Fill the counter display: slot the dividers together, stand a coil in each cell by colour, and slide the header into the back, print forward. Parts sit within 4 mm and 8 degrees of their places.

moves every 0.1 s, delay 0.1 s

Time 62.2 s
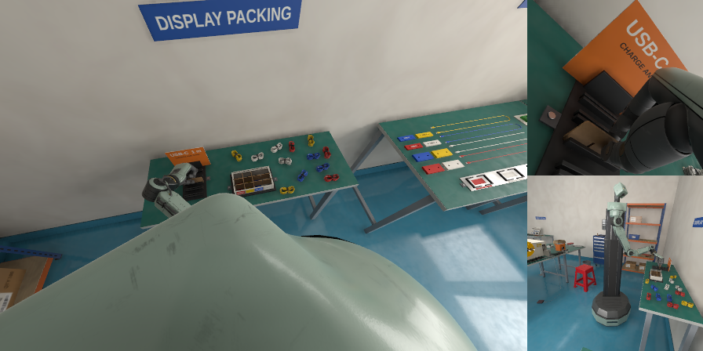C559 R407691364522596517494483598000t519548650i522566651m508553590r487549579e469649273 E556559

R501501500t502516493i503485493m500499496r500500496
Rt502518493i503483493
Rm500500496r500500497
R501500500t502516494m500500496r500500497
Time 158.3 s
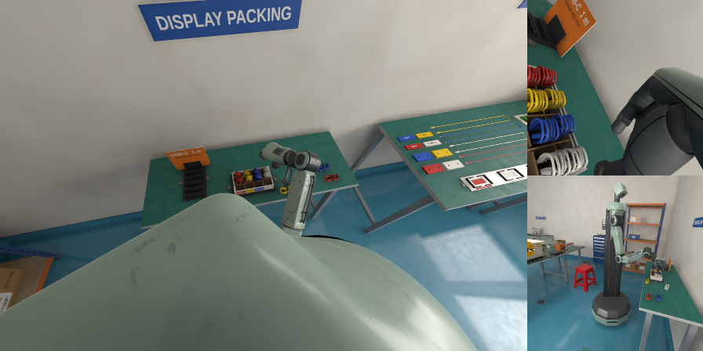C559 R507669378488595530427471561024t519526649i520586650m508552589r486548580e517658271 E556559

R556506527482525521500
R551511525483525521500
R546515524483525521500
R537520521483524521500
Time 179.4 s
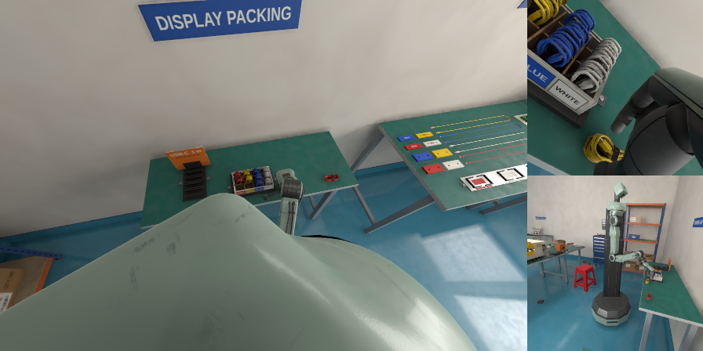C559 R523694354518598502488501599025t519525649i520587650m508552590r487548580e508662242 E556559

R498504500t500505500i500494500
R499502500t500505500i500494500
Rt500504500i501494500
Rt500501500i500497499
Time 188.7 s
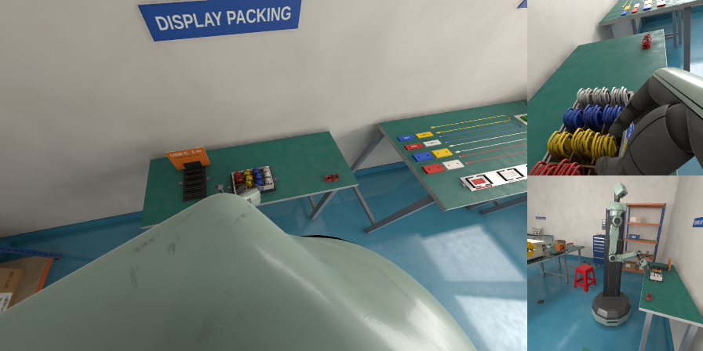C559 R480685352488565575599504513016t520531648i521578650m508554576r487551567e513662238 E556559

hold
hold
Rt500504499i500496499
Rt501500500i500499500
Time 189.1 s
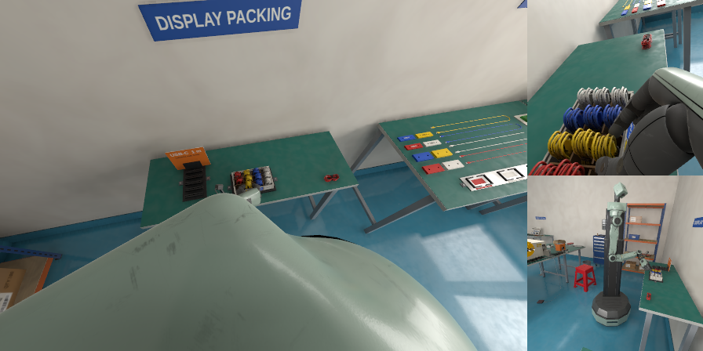C559 R480685352488565575599504513017t520530648i521578650m508554576r487551567e513662238 E556559

Rt500499500i500501500
Ri500501500
Rt500499500i500501500
Rt500499500i500501500
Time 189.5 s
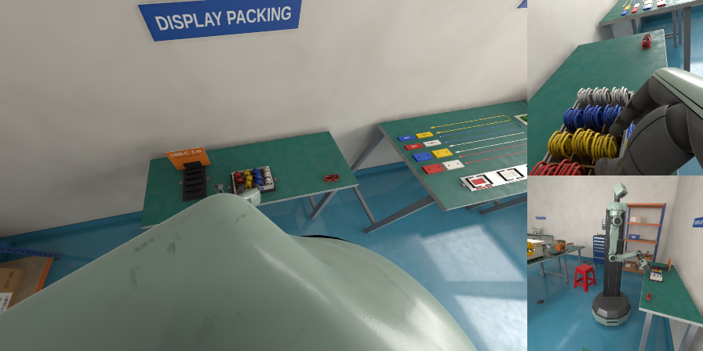C559 R480685352488565575599504513019t520529648i520580650m508554576r487551567e513662238 E556559

Rt500498500i500502500
hold
Rt500499500i500503500m500499504r500499504
Rt500501500m500498508r500499506
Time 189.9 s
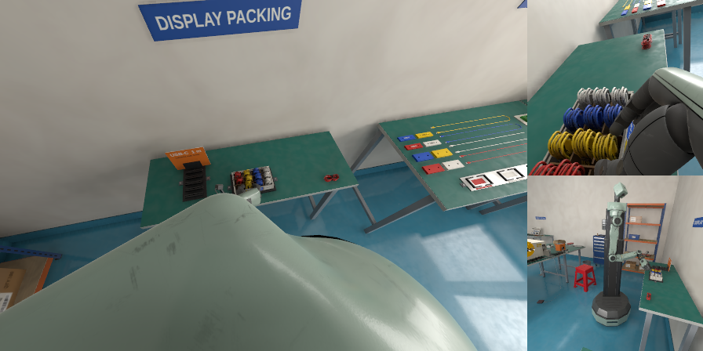C559 R480685352488565575599504513022t520527648i520582650m508554576r487551568e513662238 E556559

R500498500m500498509r500499506
R501496500m500499508r500499507
R502495500m500500503r500499506
R502494500m500500503r500499505
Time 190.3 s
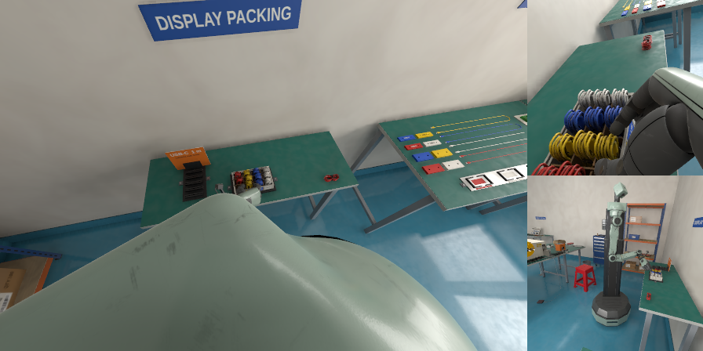C559 R480684352488565575599504513020t520528648i520584650m508552586r487549577e513662238 E556559

R502494501m500500503
R502494501
R503490501499499499500m499501502
R504483502497497496500
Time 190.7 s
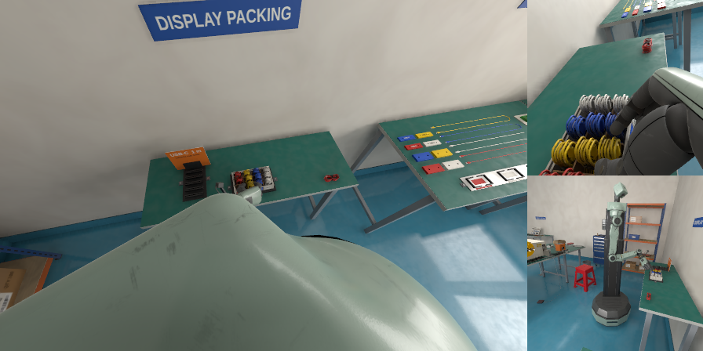C559 R481680352487566574599503514020t520528648i520584650m508552589r487549579e513662238 E556559

R510479505495494491500
R519480508492489485500
R527482509490487482500t500499500i499501499
R536485510490487482500t500497500i499503499
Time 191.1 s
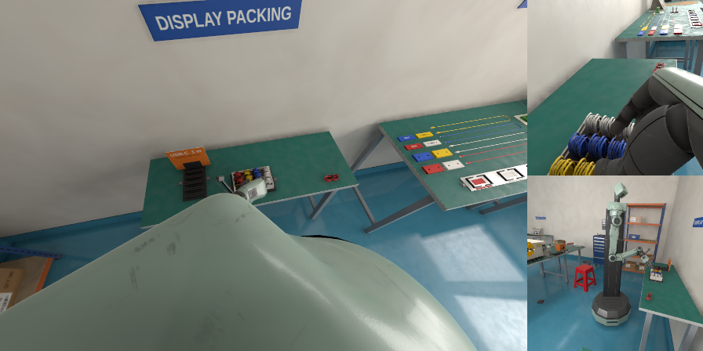C559 R489672355491576564595486529021t520528648i520584650m508552590r487549579e512662238 E556559

R543488511490486482500
R547491511491487482500
R548494511492488482500
R549496511492488482500
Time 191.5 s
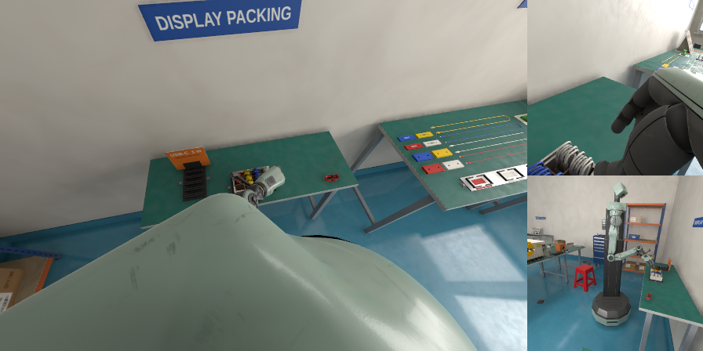C559 R510668360501586551580468551025t520526648i520587649m508552590r487549579e511662235 E556559

R550498510491489482500
R550500510491490483500
R549501510490489482500
R549502510489489481500
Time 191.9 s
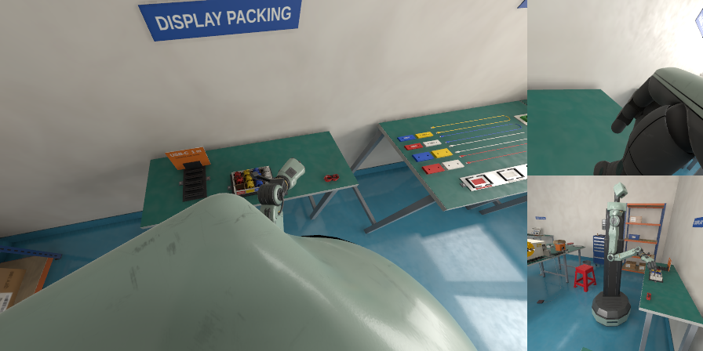C559 R533668364517590539559459569025t520525648i520587649m508552590r487549579e508662238 E556559

R549504510488489481500
R548506510487488481500
R547508510487488480500
R545509509486488479500
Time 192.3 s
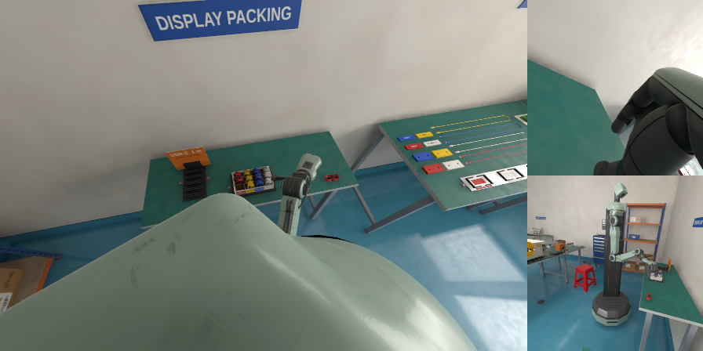C559 R555670367538589526532461586025t520525648i520587649m508552590r487549579e509662246 E556559

R543511509485487478500
R541513508484486478500
R537515507483485477500
R530517506484485478500
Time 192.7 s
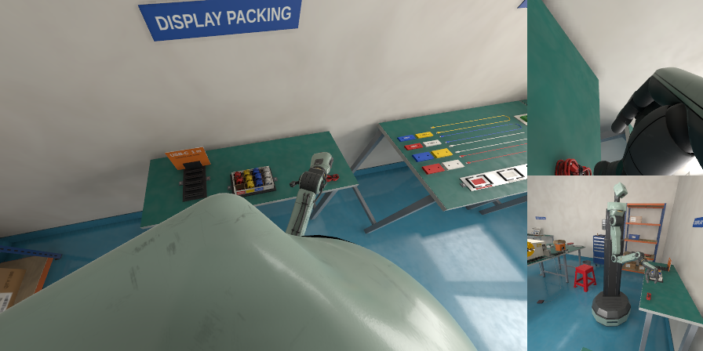C559 R574675370562577517501478597025t520525648i520587649m508552590r487549579e513662255 E556559

R520518504488488483500
R510516501493493489500
R503509500497497495500
hold
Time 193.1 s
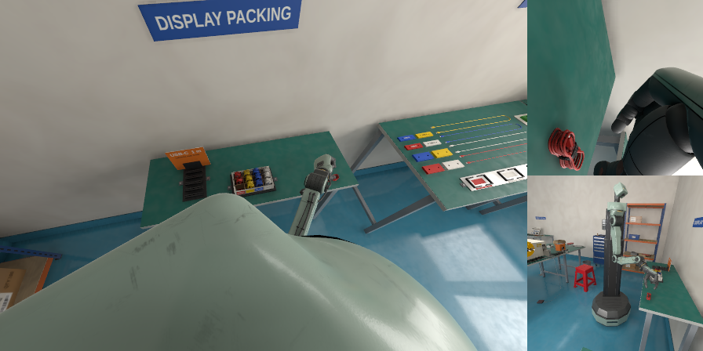C559 R581681372573567516487491599025t520525648i520587649m508552590r487549579e514661256 E556559

hold
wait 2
R500511500500499500500
R500522500
R500525500500499500500
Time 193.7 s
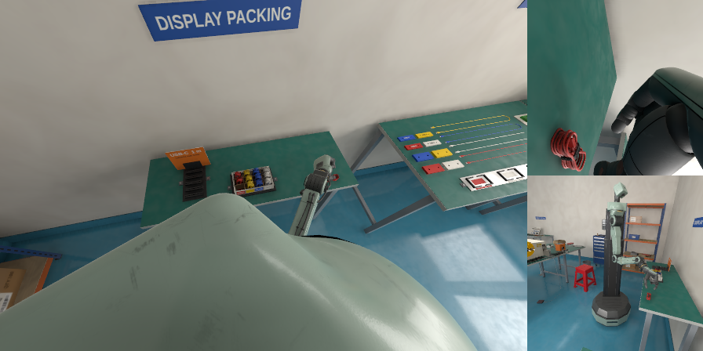C559 R581685372573567516486492599025t520525648i520587649m508552590r487549579e513662255 E556559

R499523500
R499519499
R500513500t500502500
R500508500t500505500i500497500
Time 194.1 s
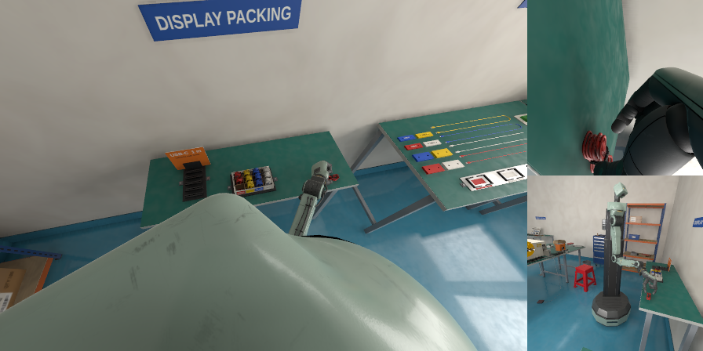C559 R580694371573567517485492599025t520526648i520587649m508552590r487549579e513662254 E556559

R500505500
Rt500504500
Rt500503500i500497500
Rt500503500
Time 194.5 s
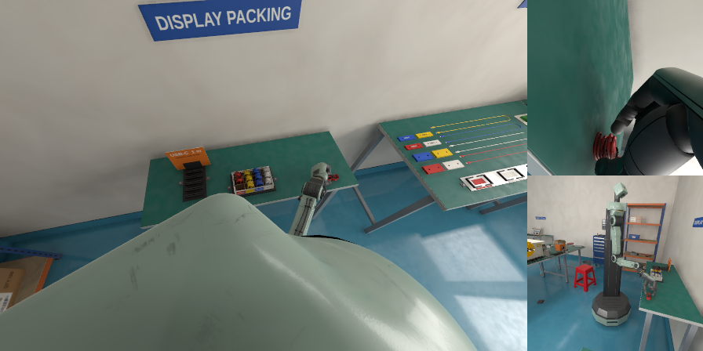C559 R580696372573567517485491599019t520530648i520585650m508552590r487549579e513662253 E556559

Rt500503500i500497500
Rt500503500i500497500
Rt499500500i499500500
R499498500501500501500t500503499i500497499m500500498r500500499
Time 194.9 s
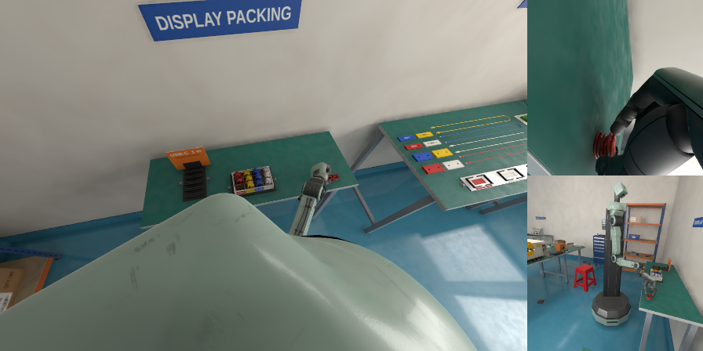C559 R580696372573567517485491599016t520532649i520583650m508552590r487549579e513662254 E556559

R494487498503503504500t500502499m500500496r500500496
R488475495506506509500t500503499
R475469490511509514500m500500496r500500496
R463467486515513518500t500505499i500497500m500500496r500501497
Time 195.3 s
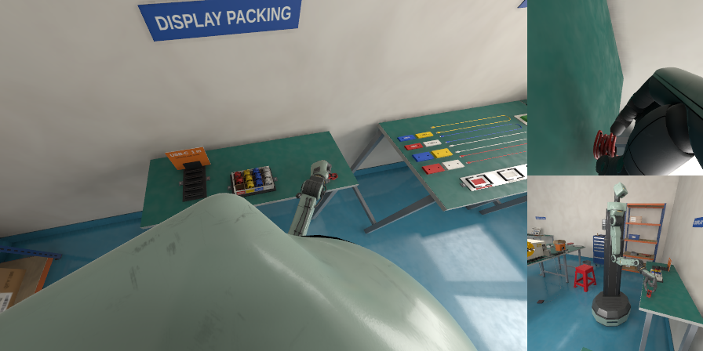C559 R574687369565574518495480598016t520532648i520582649m508552586r487549575e511662250 E556559

R457469485516514519500i500496500r500501497
R454472485516513518500t500506499i500495499m500500496r500501497
R453475485515511516500t501506499i501494499m500500496r500501497
R452477486514510515500t501507499i501493499r500501497
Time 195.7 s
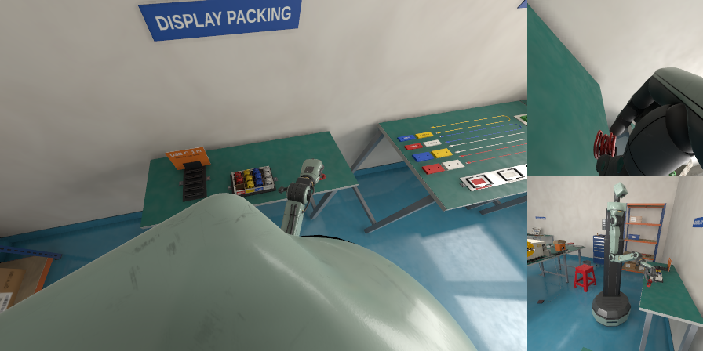C559 R553674363547584527522459589015t520533648i520582650m508553580r487550571e507662238 E556559

R451479486514510515500m500500497r500501497
R451481486513510515500m500501497r500501497
R451483487512509515500t501508498i501492498
R453485488511508515500
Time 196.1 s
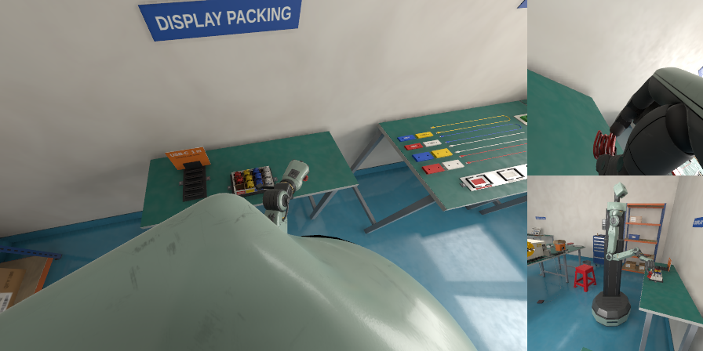C559 R531665357532586539545450574015t520533648i520582650m508553577r487552568e510661230 E556559

R454487488511508515500
R454489488510508515500
R453491489510507516500
R453492489510508517500
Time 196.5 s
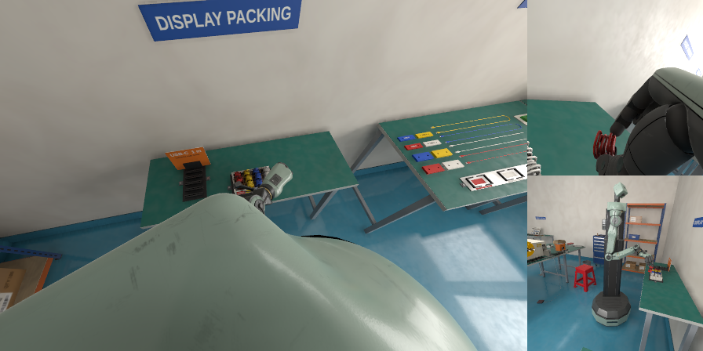C559 R510660352518585550565451559015t520533648i520581650m508554576r487552568e514661230 E556559

R452494489510509519500
R450497489510509520500
R451501489511510521500
R453506490511511523500
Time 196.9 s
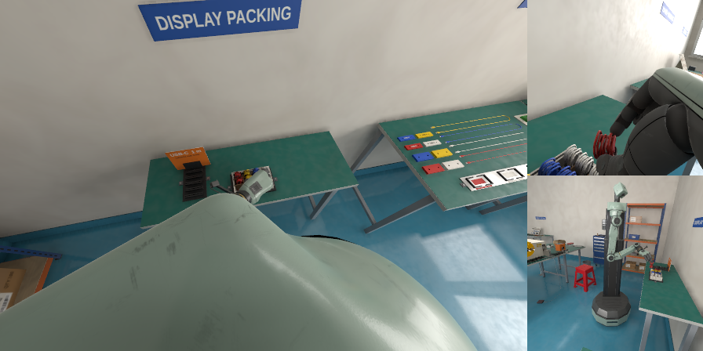C559 R488658347502577563585465540015t520533648i520581650m508554576r487552568e515662236 E556559

R457511491511512523500
R465517493511512522500
R472521495511511521500
R481524497509509516500
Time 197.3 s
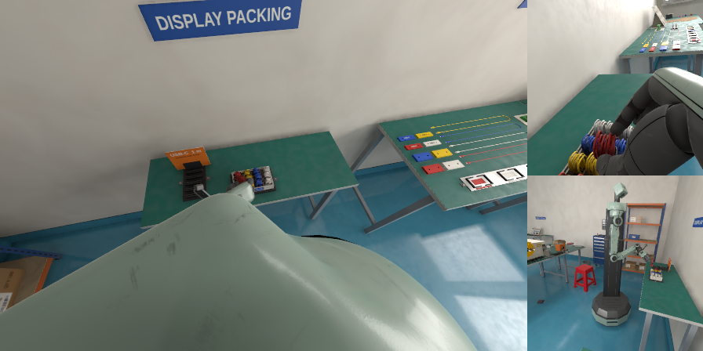C559 R471664344490563577598491519015t520533648i520581650m508554576r487552568e511662241 E556559

R491525498506506511500
R497517499503503506500
hold
R500501500
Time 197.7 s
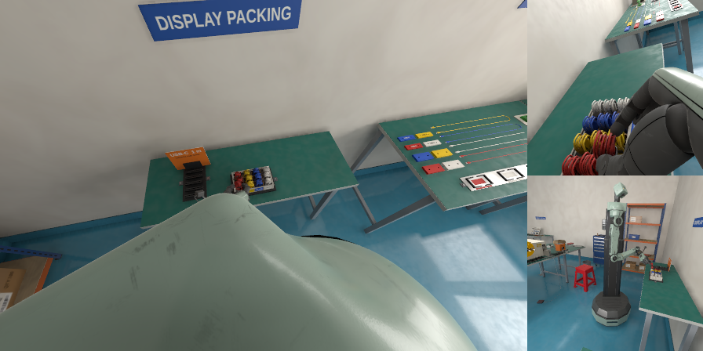C559 R469671344489557582599501513015t520533648i520581650m508554576r487552568e512662241 E556559

hold
hold
R500501500505500501500
R500503499511500503500
R500503498509499502500
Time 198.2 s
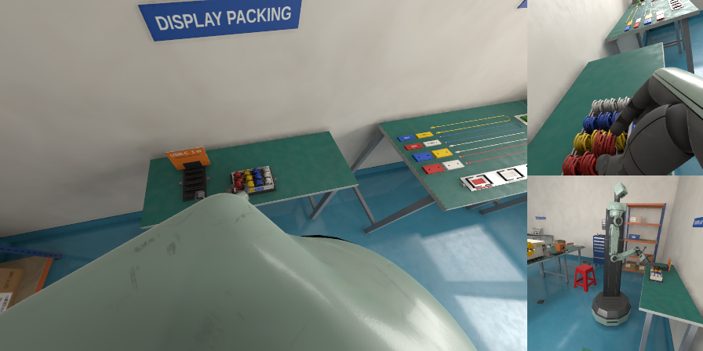C559 R469671344489552584599501513015t520533648i520581650m508554576r487552568e514662240 E556559

hold
R499500500501500500500
hold
hold
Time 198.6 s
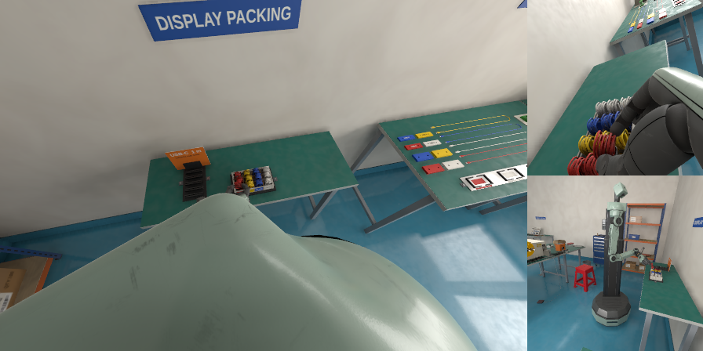C559 R469672344488547587599501513015t520533648i520581650m508554576r487552568e515662239 E556559

R501498501493500499500
R502497501488500498500
R501499501491500498500
hold
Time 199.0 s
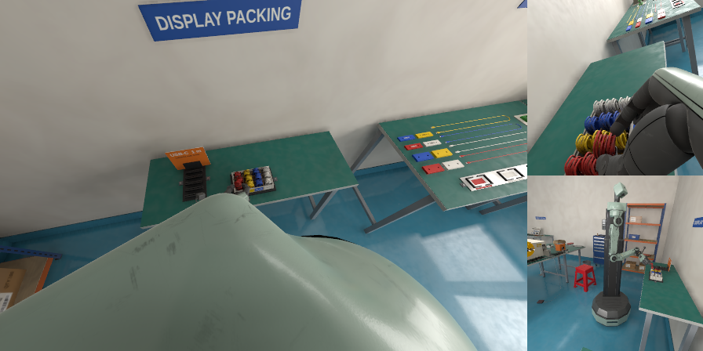C559 R469671344488556582599501513015t520533648i520581650m508554576r487552568e512662241 E556559

hold
hold
R499503505
R498506509
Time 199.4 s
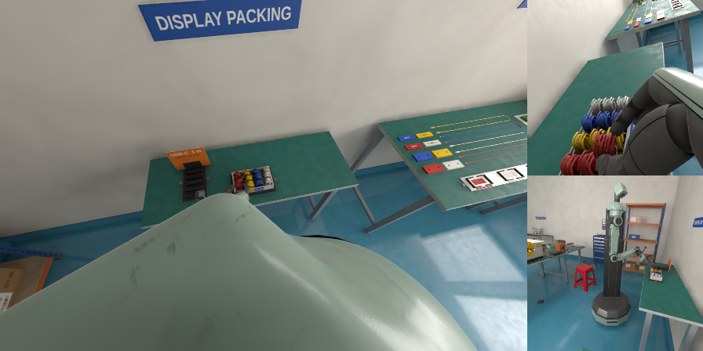C559 R469672344489557581599501513015t520533648i520581650m508554576r487552568e511662241 E556559

R498507507
R499506501
R501503495
R502502492
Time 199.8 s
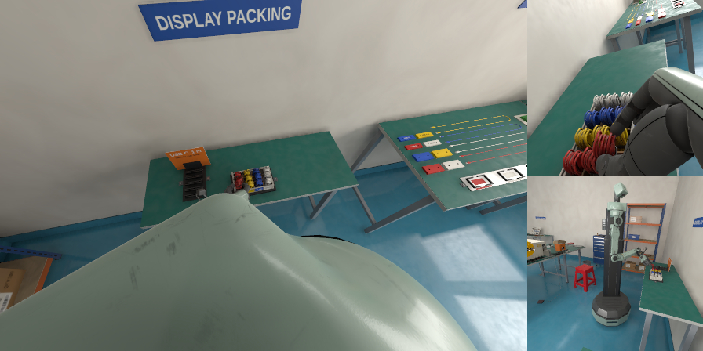C559 R468674346489557581599501513015t520533648i520581650m508554576r487552568e511662241 E556559

R501504497496500499500
R499507505492500498500
R497513512487500497500
R497518515483500497500
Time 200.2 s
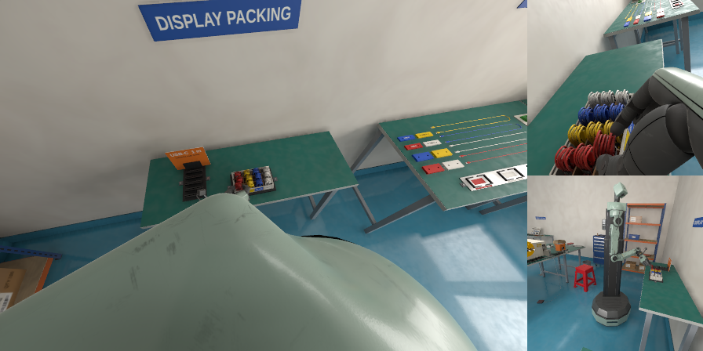C559 R468677346490564576599500513015t520533648i520581650m508554576r487552568e508662244 E556559

R498516510488500498500
R499512503
R500507499
hold
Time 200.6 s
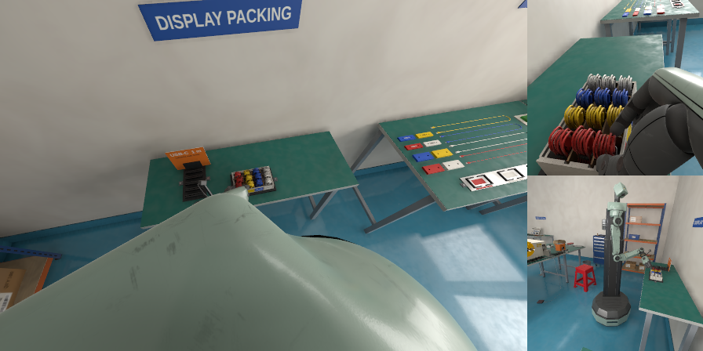C559 R468684349492574566599499513015t520533648i520581650m508554576r487552568e505662247 E556559

hold
hold
hold
hold
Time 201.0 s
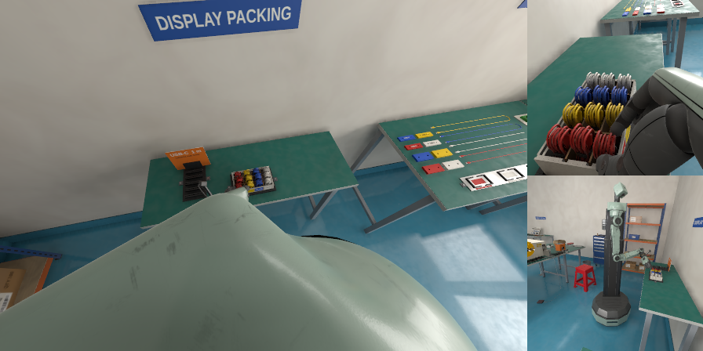C559 R468685349492574566599499513015t520533648i520581650m508554576r487552568e505662247 E556559

Rt500504499i501496499
Rt501500500i500499500
Rt500499500i500501500
hold
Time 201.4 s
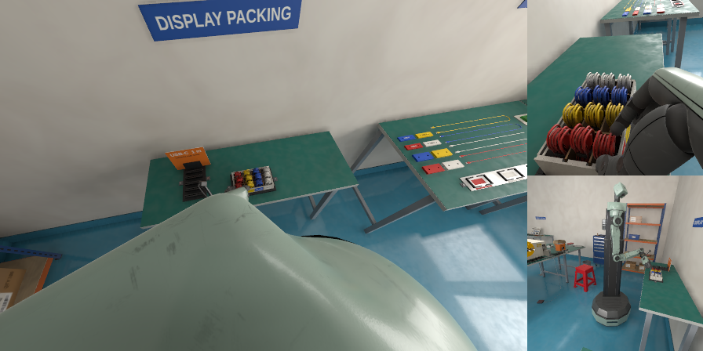C559 R468685349492574566599499513017t521532649i520582650m508554576r487552568e505662247 E556559

R501498500t500499500i500501500
R501496500
R502495501
R502494501t500498500m500499505r500498504
